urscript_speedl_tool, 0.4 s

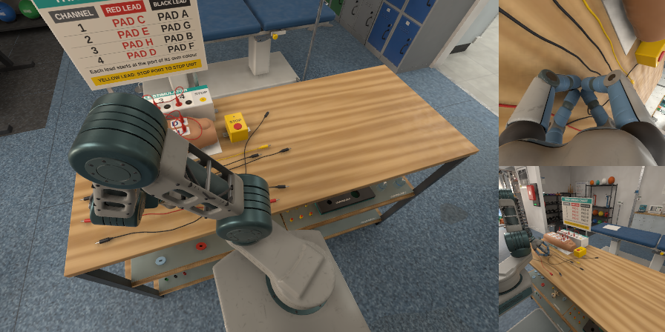R -182 678 378, 35 76 54, 88 -46 8, 6, tips 0 -16 157, 12 0 154, 0 10 154, -17 0 156. Base. Head -18 56. Camera 1526, 0 83 56, 100 0 0

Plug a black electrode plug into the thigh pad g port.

speedl(in_tool([-0.001, -0.001, 0.001, 0.00, 0.00, 0.00]), a=5)
rq_move(246)
set_thumb([0.000, -0.008, 0.003])
set_index([0.013, 0.000, 0.005])
set_middle([0.000, 0.013, 0.005])
set_ring([-0.013, 0.000, 0.005])
set_base([0.000, 0.000, 0.000])
set_head([0.00, 0.00])
